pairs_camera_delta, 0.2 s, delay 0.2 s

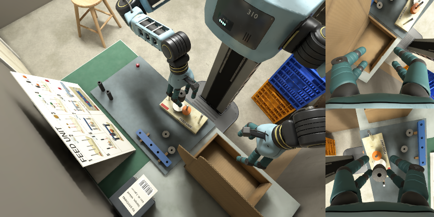R 78 -42 771, 18 63 75, -83 51 -23, 43, tips 19 -30 131, 19 30 131, -19 22 132, -19 -24 132. L 247 115 607, -25 34 91, 19 -90 39, 58, tips 19 37 131, 19 -37 131, -19 -38 131, -19 38 131. Base. Camera 847, 1 -40 -92

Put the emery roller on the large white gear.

R: position x=+0 y=+4 z=+9 rotation rx=-0.1 ry=+0.0 rz=+0.0 grip=+1 thumb thumb_x=+0 thumb_y=+0 thumb_z=+0 index index_x=+0 index_y=+0 index_z=+0 middle middle_x=+0 middle_y=-19 middle_z=-7 ring ring_x=+0 ring_y=+19 ring_z=-7 | L: position x=+0 y=+0 z=+0 grip=+1 thumb thumb_x=+0 thumb_y=+0 thumb_z=+0 index index_x=+0 index_y=+0 index_z=+0 middle middle_x=+0 middle_y=+1 middle_z=+0 | base forward=+0 left=+0 turn_left=+0.0
